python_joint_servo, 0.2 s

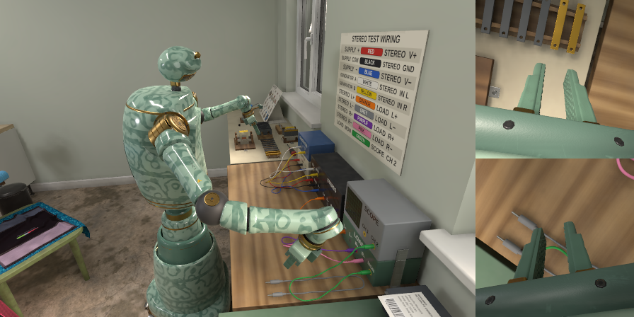R joints 48 56 -37 62 131 -134 -90, 424 -474 72, -33 32 -89, 70 72 0, 23. L joints 2 60 17 109 91 -101 40, 444 505 160, 39 1 -92, 1 -100 -1, 23. Torso joints 312. Base. Camera 272 -1104 707, 2 91 -41, 100 -5 -7
right.servo_j([0.832, 0.970, -0.648, 1.082, 2.278, -2.336, -1.564])
right.gripper.move(0.023)
left.servo_j([0.027, 1.050, 0.295, 1.894, 1.589, -1.769, 0.695])
left.gripper.move(0.023)
torso.move(0.312)
base.move(0.000, 0.000, 0.000)

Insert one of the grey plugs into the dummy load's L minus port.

right.servo_j([0.799, 0.996, -0.650, 1.165, 2.274, -2.375, -1.647])
